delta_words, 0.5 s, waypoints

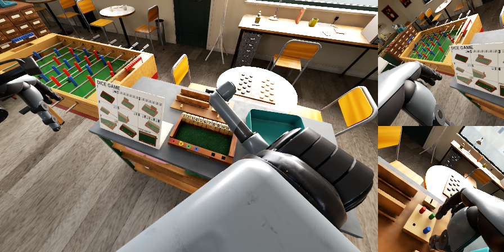R 201 595 608, 1 100 5, 41 -5 91, 18, tips 17 22 124, 26 70 125, 6 43 75, -13 41 66. L -363 270 244, 0 100 0, 56 0 -83, 96, tips 17 13 122, 29 -106 123, 6 -107 125, -18 -107 121. Base. Head -34 54. Camera 707, 0 81 59, 100 0 0

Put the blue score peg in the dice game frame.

R right 17 down 41 away 18 tipaway 0t500500500i500499500m500500499r500500500 L right 0 B500500500
